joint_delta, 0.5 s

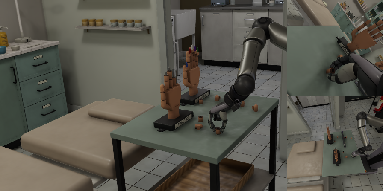R joints 113 26 54 133 -130 -70 117, 394 4 880, 0 0 -100, 100 4 0, 13, tips 13 26 105, 20 52 105, 6 51 106, -8 34 55. Torso joints 754. Base. Camera -180 1204 1468, 57 -76 -31, -81 -58 -8

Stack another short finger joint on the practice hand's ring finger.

R509503505502512500494487t501511496i499496498m499496497r500500497 B500500500
